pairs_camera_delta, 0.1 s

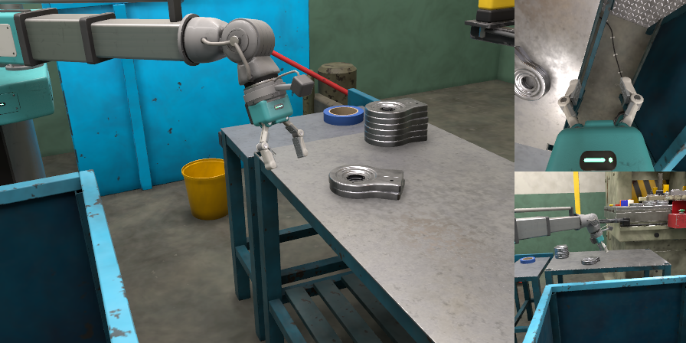R 47 -19 842, 31 95 7, -75 29 -59, 56. Camera 440, -6 -92 -39

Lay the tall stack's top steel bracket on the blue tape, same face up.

position x=+29 y=-21 z=+39 rotation rx=-0.9 ry=-2.2 rz=-2.5 grip=-2
